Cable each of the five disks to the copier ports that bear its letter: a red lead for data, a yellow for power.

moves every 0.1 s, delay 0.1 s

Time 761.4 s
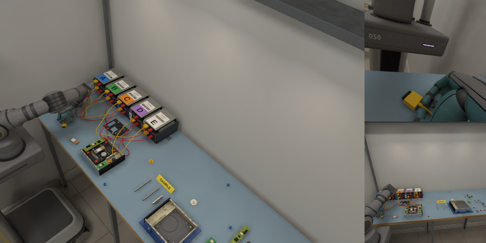C546 R369800522504587451401496485001t515528590i515546592m505537562e383723484

Rt500504500i501495499
Rt500504500i501495499
R501500500t499504500i500496499
R501498499t499505500
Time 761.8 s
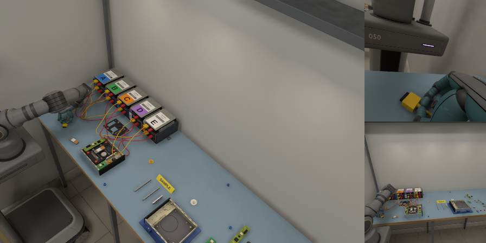C546 R369800522504587451401496485000t515530591i516542592m505537562e383723484

R502494498t499502499i500498498
R503488497t500505497i501494496m500500499
R505482496t501507496i502492494m500500497
R505481495t500505498i501494496
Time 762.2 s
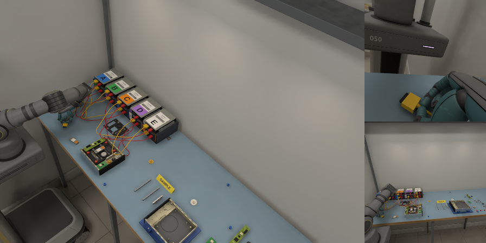C546 R369798521504587451401496485000t515530591i516542592m505537562e383722483

R504483496t500504498i501495497m500500497
R503489497m500500497
hold
Rm500500497
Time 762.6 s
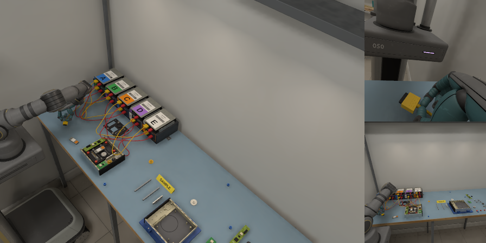C546 R371794520504587451401496485000t515530591i516542592m505537558e383719481

hold
hold
R501500498500499500500
R502500496500495500500
R504501491501488499500
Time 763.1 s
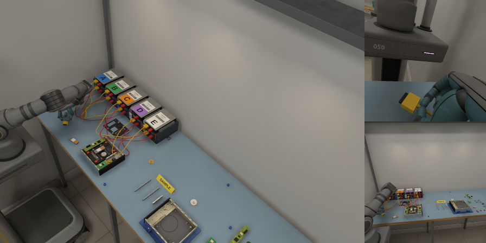C546 R371793520504587451401496485000t515530591i516542592m505537555e383719481

R507502485501479498500
R511503481501471497500
R514503477501466497500
R518503477501463497500
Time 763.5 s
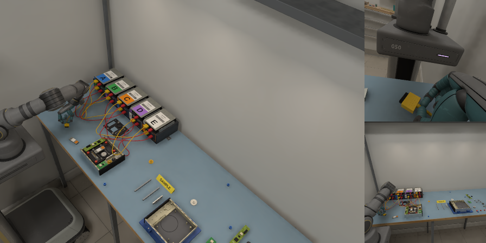C546 R373794516515588454407498465000t515530591i516542592m505537555e382717481

R522502478501462498500
R526500480501462499500
R530499483500463500500e498490492
R533497485500464500500
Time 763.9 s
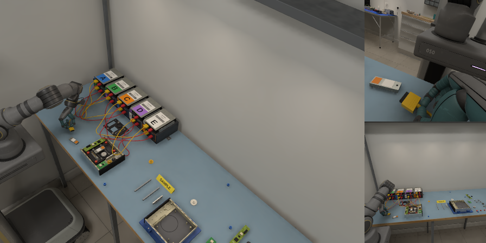C546 R380795510533588465427500432000t515530591i516542592m505537555e381713481

R536495488499465500500
R538493491499466500500
R539492493499467500500
R538491496500469500500
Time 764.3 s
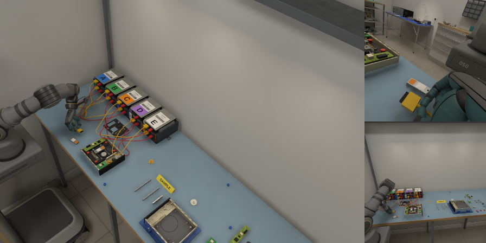C546 R391794506543588479456500410000t515530591i516542592m505537555e380710478

R535491497500472500500
R527492498500479500500
R518495499500486500500
R510497500500492499500
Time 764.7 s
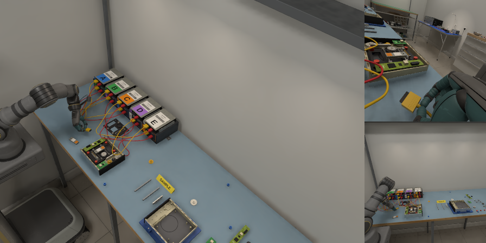C546 R402791506547588491483500402000t515530591i516542592m505537555e379706474

hold
hold
hold
hold
R502498499500499500500
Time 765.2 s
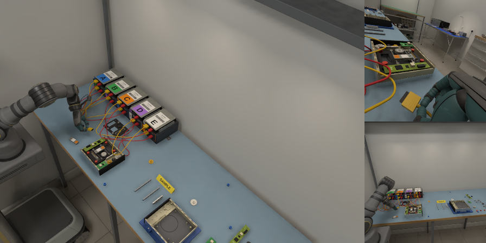C546 R403791506548587494488500401000t515530591i516542592m505537555e378704473

R504496499500498500500
R510492500500494500500
R516487500500491500500e497493489
R522483501500487500500
R527480502500484500500
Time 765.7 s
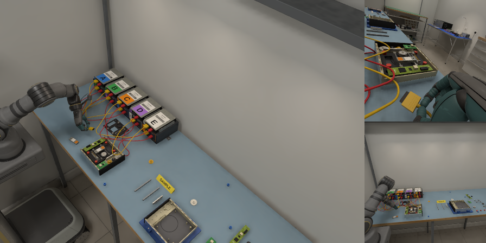C546 R405789506549587496492500400000t515530591i516542592m505537555e378703472

R531479503500483500500
R533480505500482500500
R534483507500482500500
R535485509500482500500
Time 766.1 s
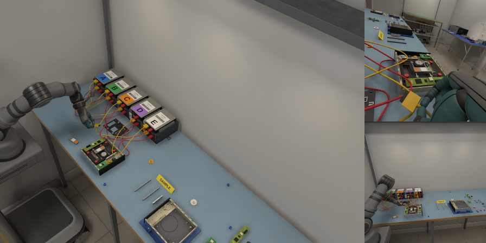C546 R414783507548588504509500400000t515530591i516542592m505537555e376700467

R536488510500482500500
R536489511500481499500
R536491511501480499500
R536493512501480498500
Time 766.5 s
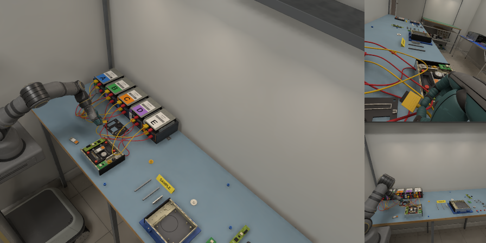C546 R424779510546588513527500404000t515530591i516542592m505537555e375698465

R536495512501479498500t500505498i501494496m500501499e504503489
R535496512501479498500
R531497510501481498500m500500499
R526497509501484498500t500506497i501493495m500500499
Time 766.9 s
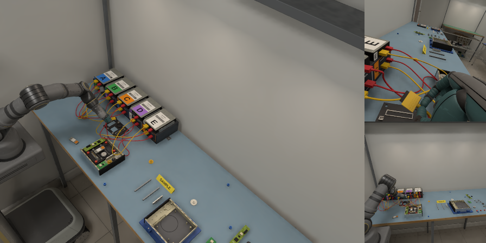C546 R435777514544587523547500412000t515530591i516542592m505538555e376699462

R519498506501489499500i501494496m500500498
R512499504501493499500t500504498i500495497m500500499
R506499502
Rm500500501
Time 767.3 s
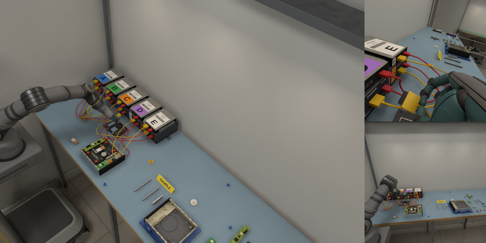C546 R442777517541586530559500419000t516530591i519542592m505538553e376700460

hold
hold
Rm500500501
R501500500
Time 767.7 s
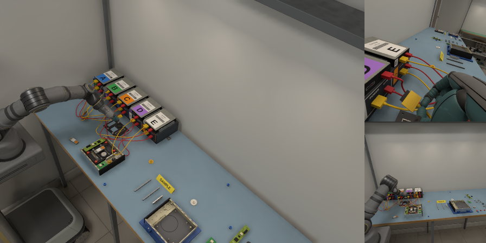C546 R442777517541586531560500420000t515530591i516542592m505537554e376700460

R502500500500499500500
R505501501500496501500
R511502502500490504500
R518504502499483506500
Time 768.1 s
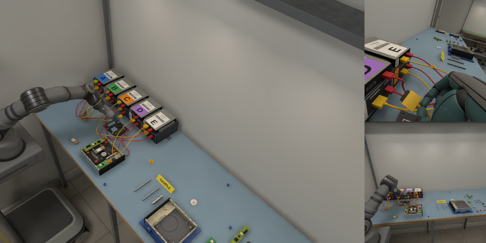C546 R443777517540586531561500421000t515530591i516542592m505537554e377700460

R525505503499476509500
R528506504499472510500t500505498
R529506506499473509500
R527505509500476507500i501495496
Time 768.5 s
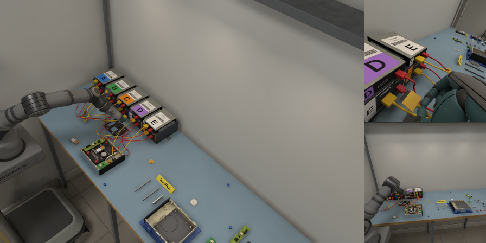C546 R449779518524589538577506437000t515530591i516542592m505537554e378702456

R522504511500481504500t500506497i501494496m500500499
R518503511501486502500t501507497i502493495
R512502509501490501500t500504498i501495497
R507501506
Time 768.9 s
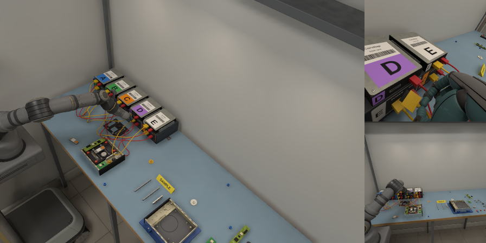C546 R455780521512590541588510454000t515530591i516542592m505537553e381707454

Rm500500501
hold
hold
hold
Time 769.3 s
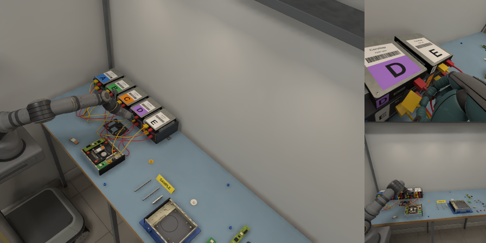C546 R457780522510590542590510457000t515530591i517542592m505537554e382708454

hold
R500500500497501500500
R500499501494502500500
R500499502488504499500
R500498502482506498500
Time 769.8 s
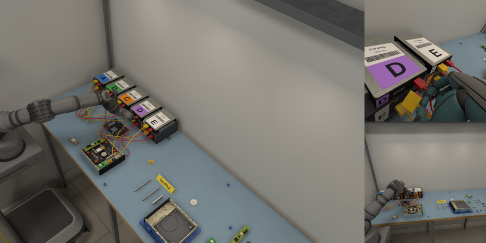C546 R457780522510591540589510456000t515530591i517542592m505537554e382708455

R499497503478507497500
R499497503477507497500
R498497503480506497500
R499498502484504498500
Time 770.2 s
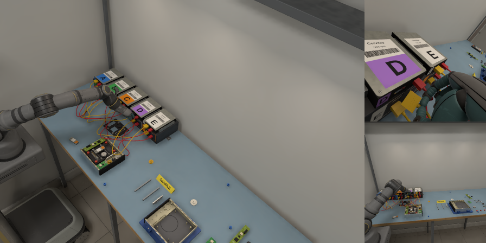C546 R457780523514597521586499450000t515530591i517542592m505537554e383709463

R499498501
hold
hold
hold
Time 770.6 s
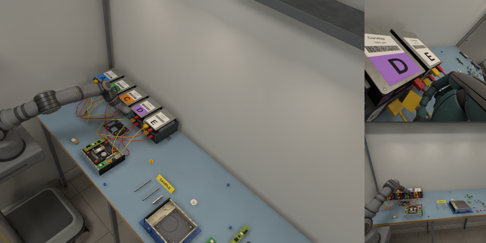C546 R456780523516598508585490448000t515530591i517542592m505537554e383711469

hold
R500499500497501498500
R500499500493502495500
R499499501487503490500
R499499502482504486500
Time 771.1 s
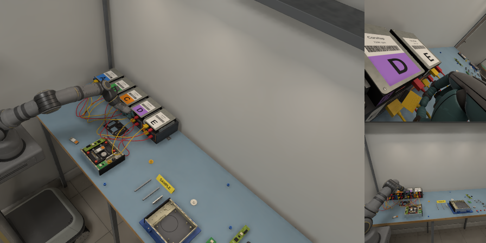C546 R456779522518598505584488447000t515530591i517542592m505537554e382711471

R499499503481504486500
R500498503484503488500
hold
hold
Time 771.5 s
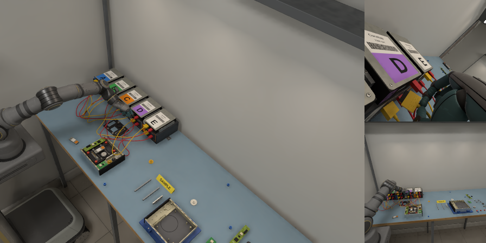C546 R456779522530594487579468448000t515530591i517542592m505537554e381713479

R500500500498500498500
hold
hold
hold
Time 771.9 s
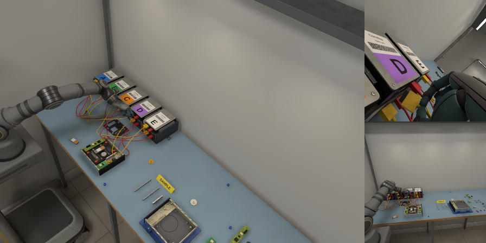C546 R457779523534593483578462449000t515530591i517542592m505537554e381714481

R500500499500501500500
hold
hold
hold
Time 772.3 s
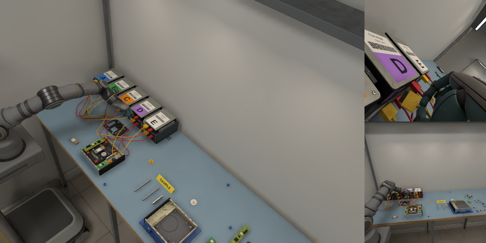C546 R456779522534592482577462449000t515530591i517542592m505537554e381714481

hold
R501499500501500499500e502501496
R500499501502499499500
hold
R500499500
hold
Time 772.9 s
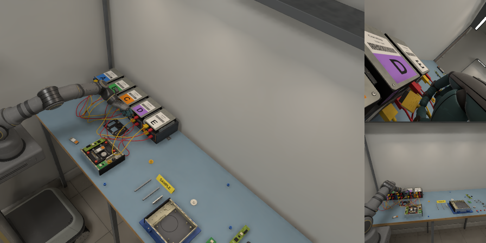C546 R457779523534592484577462449000t515530591i517542592m505537554e382714480

hold
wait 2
R501501499
hold
hold
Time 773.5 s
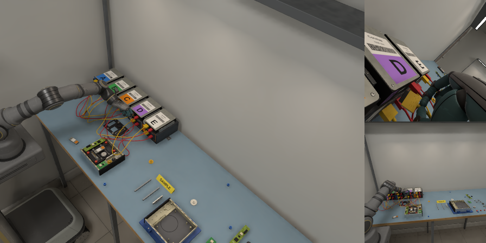C546 R457779523535592484577462449000t515530591i517542592m505537554e382714479

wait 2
Ri500496497m500500501
hold
R501500501
R502500502m500500501
R503500502
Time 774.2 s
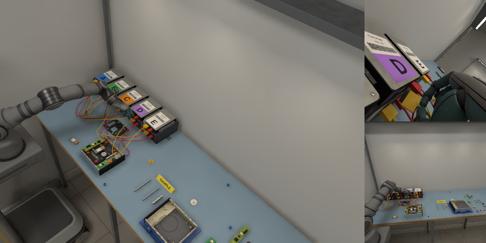C546 R457779523535592484577462449000t515530591i517542592m505537555e382714479

R503500502
R503500502
Ri500497498m500500501
R502500501
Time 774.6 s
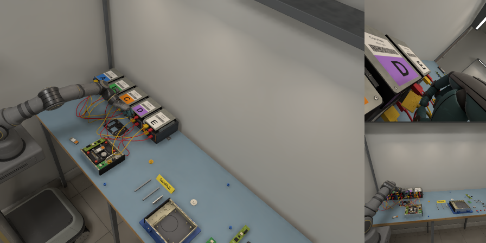C546 R458779523535592484577462449000t515530591i517542592m505537556e382715480

hold
Ri500496497
Rm500500499
Rt500505498i500495497
Ri500495496m500500498
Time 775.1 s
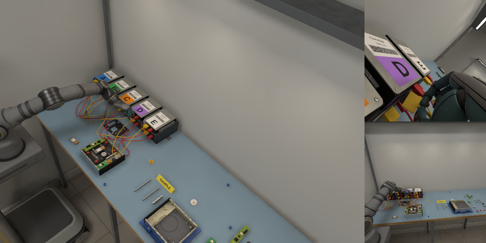C546 R458779523535592484577462449000t515530591i517542592m505537557e382715480

Rt501506497i501494496m500500498
Rm500500498
R501500500
R501500500501501499500m500500499
R502500501501501498500
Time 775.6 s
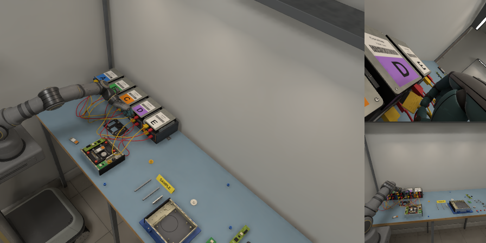C546 R458779523535592484577462449000t515530590i516542592m505537554e382716481

R502500502504502495500
R502501502506503492500
R502501502507504491500
R502501502506504492500
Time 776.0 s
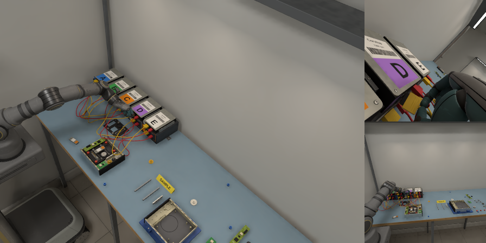C546 R458779524538592486575461446000t515530590i516542592m505537553e382716481

R502500502504503494500
hold
hold
hold
